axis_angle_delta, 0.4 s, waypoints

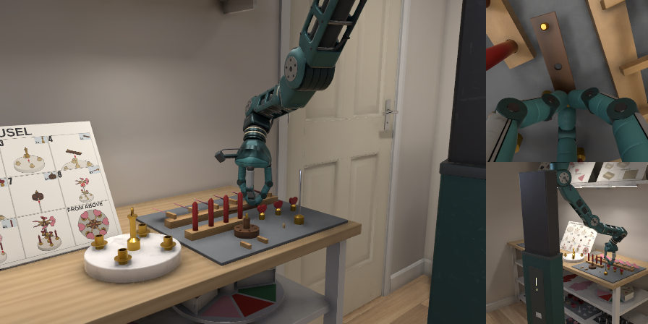R 439 -156 855, 0 0 -100, 40 -92 0, 1, tips 0 -7 152, 8 5 152, -8 5 152. Base. Camera -190 739 1162, 59 -79 -18, -80 -60 0

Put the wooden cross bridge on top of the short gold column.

position: 3.7 11.8 7.9; rotation: 0.02 0.03 -1.00 15.2; gripper: 0.0; thumb: 0.0 0.8 -0.4; index: -1.0 -0.6 -0.6; middle: 1.0 -0.6 -0.6
base: 0.0 0.0 0.0
